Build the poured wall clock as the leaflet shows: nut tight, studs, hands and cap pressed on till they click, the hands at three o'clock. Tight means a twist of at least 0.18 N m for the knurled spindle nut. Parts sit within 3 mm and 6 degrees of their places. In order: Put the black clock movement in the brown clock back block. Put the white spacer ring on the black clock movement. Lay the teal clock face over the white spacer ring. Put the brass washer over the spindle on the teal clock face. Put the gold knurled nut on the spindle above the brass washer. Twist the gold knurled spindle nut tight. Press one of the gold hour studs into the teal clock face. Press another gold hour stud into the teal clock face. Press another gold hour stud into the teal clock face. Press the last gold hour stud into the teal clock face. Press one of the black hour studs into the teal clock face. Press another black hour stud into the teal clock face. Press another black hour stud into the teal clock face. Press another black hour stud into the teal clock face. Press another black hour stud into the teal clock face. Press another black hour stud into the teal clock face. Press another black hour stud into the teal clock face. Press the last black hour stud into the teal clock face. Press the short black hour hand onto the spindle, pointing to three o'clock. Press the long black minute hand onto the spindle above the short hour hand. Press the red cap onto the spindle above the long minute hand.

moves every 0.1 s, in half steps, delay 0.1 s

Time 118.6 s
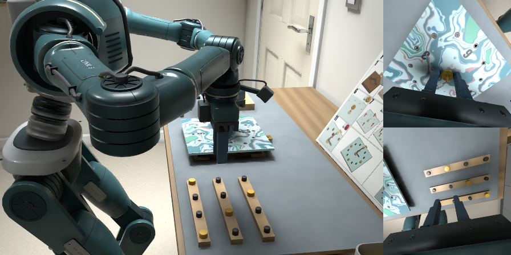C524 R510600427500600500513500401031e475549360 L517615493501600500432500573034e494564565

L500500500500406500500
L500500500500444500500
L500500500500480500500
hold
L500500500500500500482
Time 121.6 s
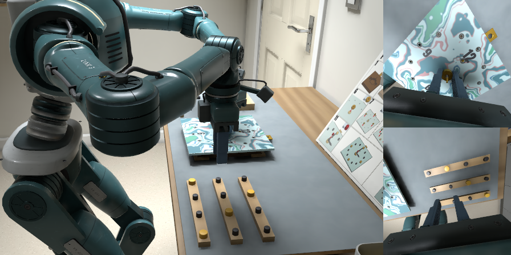C524 R510600427500600500513500401031e475549360 L517616493500600500562500421023e496554565

L498500499502604501500
L498500499502604501500
L498502499500606502500
L498502499500606502500
L498502500500604502500
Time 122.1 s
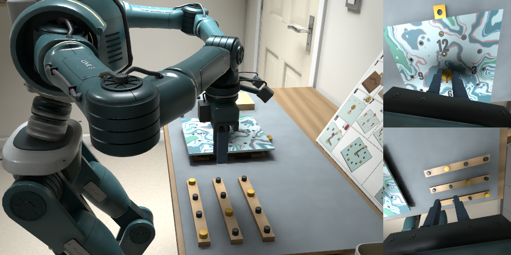C524 R510600427500600500513500401031e475549360 L517616493500600500469500405023e496552565

L498500500500606502500
L498500500502596500500
L498500500502556500500
L498500500502520500500
hold
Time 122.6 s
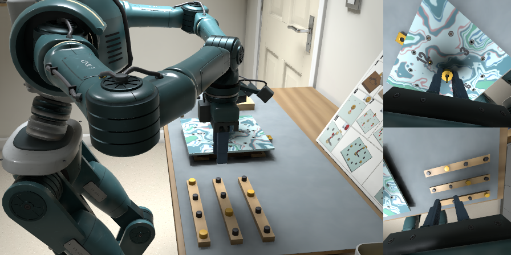C524 R510600427500600500513500401031e475549360 L517616493501600500413501451023e496550565

hold
L500500500500498502515
L500500500500498502511
L500500500
hold
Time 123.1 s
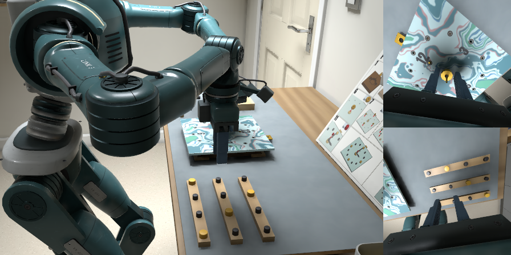C524 R510600427500600500513500401031e475549360 L517616493500600500413500452034e496550565

L500500500500490500500
L500500500500452498500
L500500500500414498500
L500500502500398500500
L500500502500396500500
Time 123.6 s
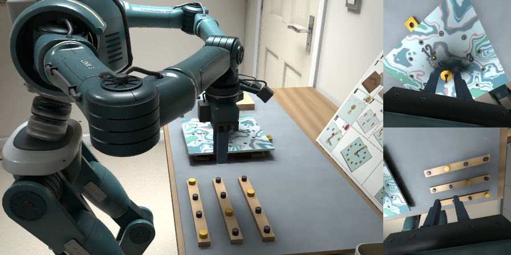C524 R510600427500600500513500401031e475549360 L517616493500600500441501419034e496551565

L500500500500396498500
L500500498500394498500
L500500500500394500500
L500500500500396500500
L500502500500396498500e500502500
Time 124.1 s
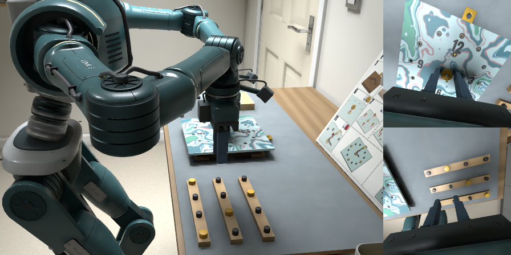C524 R510600427500600500513500401031e475549360 L517616493500600501535501406034e496553565

L500502500500396498500
L500500500500396498500
L500500500500396498500
L500500500500394498500
L500500500500394498500
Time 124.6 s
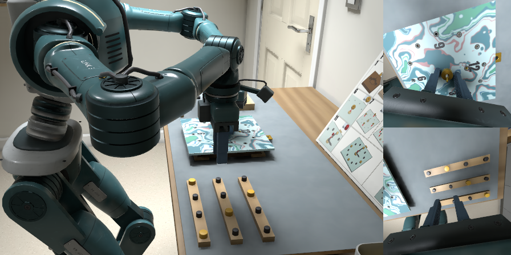C524 R510600427500600500513500401031e475549360 L517616493501600501597500476034e496555565

L500500500500396500500
L500500500500396500500
L500500500500396498500
L500500500500396498500
L500500500500394498500
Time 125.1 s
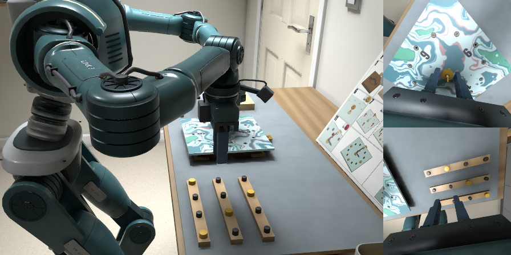C524 R510600427500600500513500401031e475549360 L517616493500600501574499568034e495558565

L500500500500394498500
L500500500500396498500
L500500500500396498500
L498500500500396500500
L500500500500396500500
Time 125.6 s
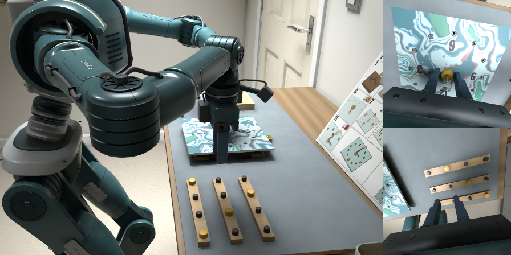C524 R510600427500600500513500401031e475549360 L517616493500600501475500597034e494562565

L500500500500396498500
L500502498500396498500
L500500500500394498500
L500500500500404500500e498508499
L500500500500444500500
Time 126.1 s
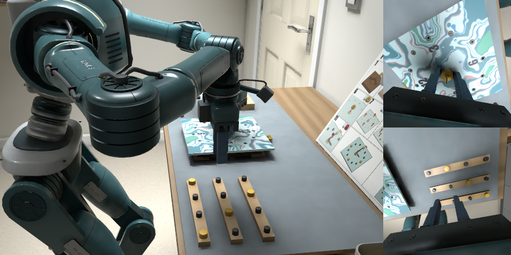C524 R510600427500600500513500401031e475549360 L517616493501600500409500542034e494566565

L500500500500482500500
hold
L500500500500500500482
hold
hold
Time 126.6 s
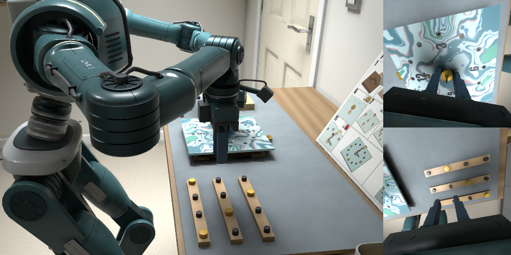C524 R510600427500600500513500401031e475549360 L517616493500600501404500527025e493566565

hold
L500500500500510500500
L500500500500548500500
L500500500500586502490
L500500500500602502500
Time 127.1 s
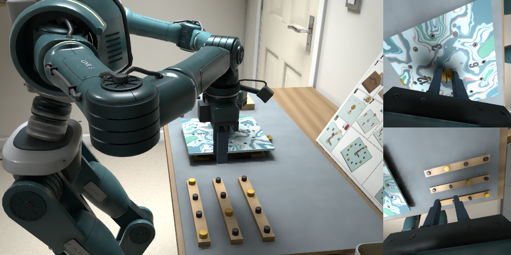C524 R510600427500600500513500401031e475549360 L517616493501600500413500550023e494565565

L500500500500604502500
L500500500500604502500
L500500500500604502500
L500500500500606500500
L500500500500606500500
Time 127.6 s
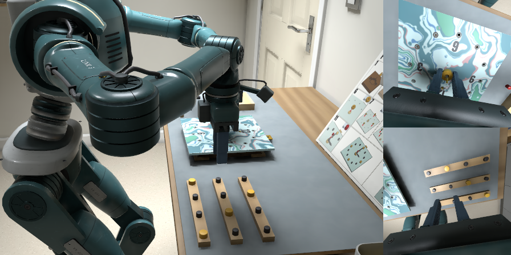C524 R510600427500600500513500401031e475549360 L517616493500600500492500600023e495561565

L500500500500604502500
L500500500502604501500
L500500498502606501500
L500500498500606502500
L500502498500604502500
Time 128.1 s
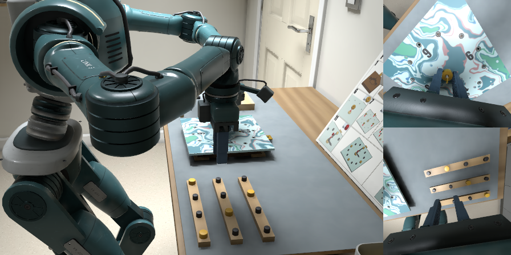C524 R510600427500600500513500401031e475549360 L517616493500600501579499561023e495558565

L500502498500604500500
L500502498500606500500
L500502498500606502500
L500502498500606502500
L500502498500604500500
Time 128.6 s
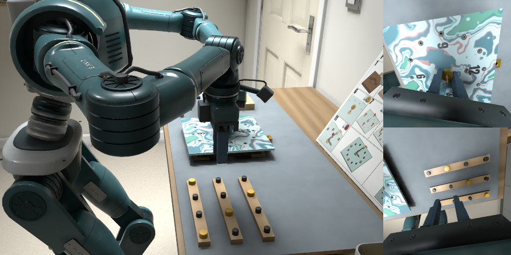C524 R510600427500600500513500401031e475549360 L517616493500600501591500459023e496554565

L500502498500604500500
L500502498500606500500
L500500498500606502500
L500500498500606502500
L498500499500604500500
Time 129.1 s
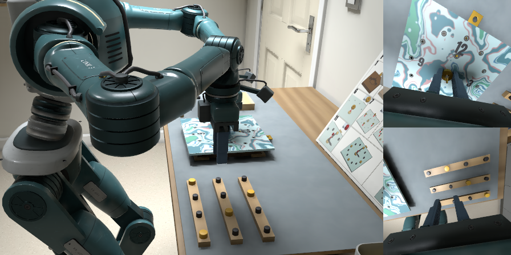C524 R510600427500600500513500401031e475549360 L517616493500600501517501401023e496552565

L498500499500604500500
L498500499500606502500
L498500499502606501500
L498500500502604501500
L498500500500594502500
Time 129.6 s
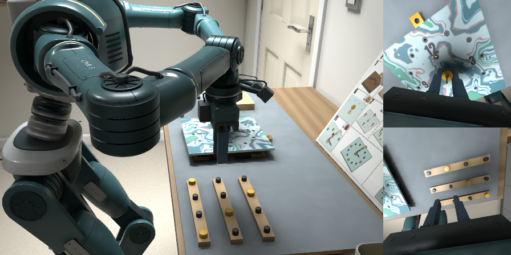C524 R510600427500600500513500401031e475549360 L517616493500600501435501424023e496551565

L500500500500558500500
hold
hold
L500500500500500500515
L500500500500500500511
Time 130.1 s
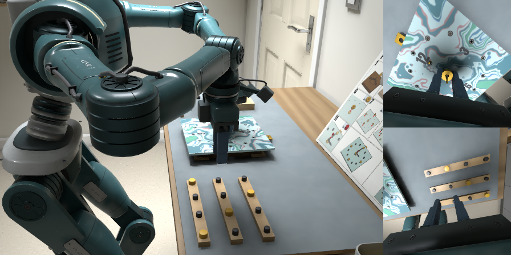C524 R510600427500600500513500401031e475549360 L517616493500600500412500452024e496550565

hold
L500500500
hold
hold
hold
